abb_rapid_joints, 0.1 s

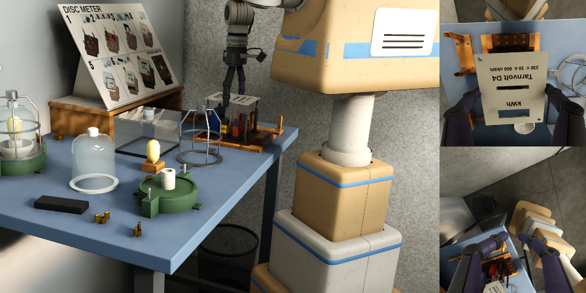R joints 125 24 -108 127 -69 23 -3, 302 -176 230, 0 0 -100, -96 -27 0, 15, tips 0 -16 146, 0 15 147. L joints 107 21 -114 125 -67 5 141, 291 177 121, -3 1 -100, -64 77 3, 104, tips 0 62 147, 0 -58 147. Torso joints 563. Base. Camera -868 858 413, 83 -46 -31, -47 -88 5
T_ROB_R: MoveAbsJ [125.1,24.0,-107.5,126.6,-68.8,23.2,-3.4], vmax, fine, tool0;
T_ROB_R: g_MoveTo 14.9;
T_ROB_R: Set_thumb [0.0,-16.0,145.9];
T_ROB_R: Set_index [0.0,15.5,146.7];
T_ROB_L: MoveAbsJ [107.1,21.1,-114.1,124.8,-66.7,4.5,141.1], vmax, fine, tool0;
T_ROB_L: g_MoveTo 103.8;
T_ROB_L: Set_thumb [0.0,62.0,147.0];
T_ROB_L: Set_index [0.0,-58.4,146.6];
Set_torso [562.6];
Set_base [0.0,0.0,0.0];

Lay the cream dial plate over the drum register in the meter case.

T_ROB_R: g_MoveTo 14.8;
T_ROB_R: Set_thumb [0.0,-16.8,145.9];
T_ROB_R: Set_index [0.0,15.3,146.7];
T_ROB_L: MoveAbsJ [106.9,21.2,-114.2,124.9,-66.7,4.2,141.0], vmax, fine, tool0;
T_ROB_L: g_MoveTo 89.0;
T_ROB_L: Set_thumb [0.0,56.7,147.8];
T_ROB_L: Set_index [0.0,-50.0,147.7];
Set_base [0.1,0.0,0.0];
